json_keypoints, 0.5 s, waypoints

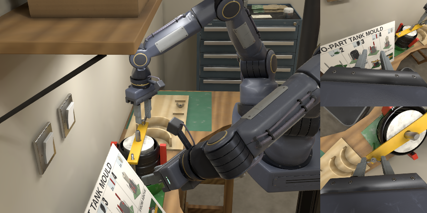R 493 -40 1013, 0 0 -100, 66 75 0, 39. L 468 445 1128, 61 -55 -57, -67 -74 0, 34. Base. Camera 470 1160 1662, -3 -89 -45, -100 5 -3
{"right": {"points": [493.8, -39.5, 1132.5, 474.1, -61.8, 1012.7, 512.7, -17.7, 1012.4]}, "left": {"points": [395.5, 511.5, 1197.0, 450.2, 425.3, 1128.3, 486.4, 465.4, 1128.1]}, "base": [0.0, 0.0, 0.000]}

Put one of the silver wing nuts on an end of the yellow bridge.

{"right": {"points": [494.8, -39.4, 1132.8, 470.8, -66.1, 1013.0, 517.4, -13.2, 1012.6]}, "left": {"points": [395.8, 511.5, 1196.9, 450.4, 425.4, 1128.2, 486.6, 465.5, 1128.0]}}
